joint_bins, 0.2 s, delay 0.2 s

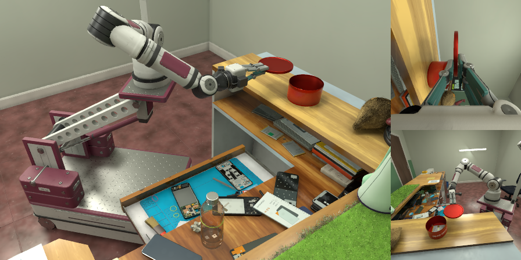R joints 93 61 63 121 59 44 -54, 759 -137 401, 70 72 -4, 4 3 100, 9. Torso joints 385. Camera 786 -1296 980, -19 78 -60, 98 22 -2

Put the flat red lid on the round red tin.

111 133 120 98 121 137 144 0 128
